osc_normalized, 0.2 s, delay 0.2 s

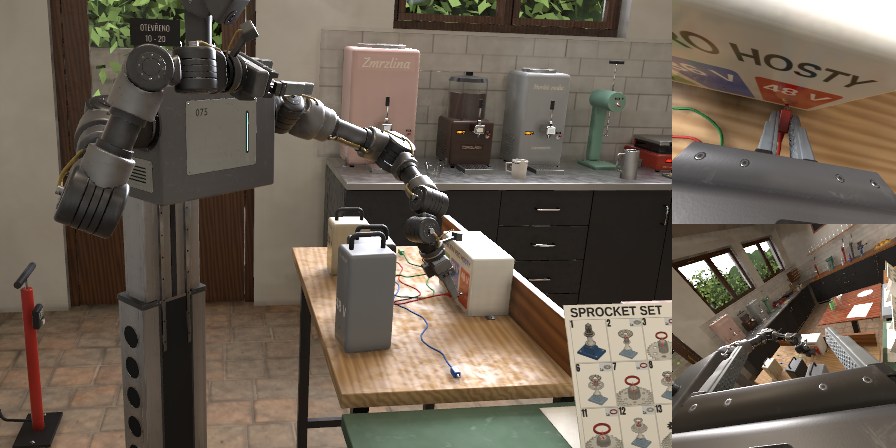R 451 -119 663, 5 100 -7, 96 -7 -28, 110. L 478 539 58, 32 38 -87, 76 -65 0, 15. Base. Camera 1380 -1087 757, -61 74 -27, 77 64 4

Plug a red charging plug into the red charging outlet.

[0.000, 0.000, 0.000, 0.000, 0.000, 0.000, -1.00, 0.027, 0.031, -0.001, 0.008, 0.000, -0.001, 1.00, 0.000, 0.000, 0.000]
